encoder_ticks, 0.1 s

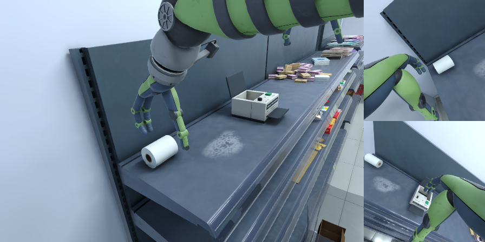R joints -25 -2 10 91 -36 71 33, 496 -161 313, 0 0 -100, 100 0 0, 118, tips 15 -28 141, 23 110 144, 6 110 144. L joints 3 9 6 89 -25 46 7, 648 335 172, 1 0 -100, -100 0 -1, 108, tips 15 21 143, 23 -102 144, 6 -103 144. Torso joints 510. Camera 336 584 384, 65 -64 -41, -73 -67 -10
1767,2027,2157,3078,1634,2857,2429,118,15,-28,141,23,110,144,6,110,144,2086,2155,2113,3057,1763,2569,2124,108,15,21,143,23,-102,144,6,-103,144,510

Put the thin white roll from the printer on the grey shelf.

1766,2027,2157,3078,1634,2856,2429,118,15,-28,141,23,110,144,6,110,144,2117,2076,2105,3091,1818,2598,2051,109,16,21,143,23,-102,144,6,-103,144,510
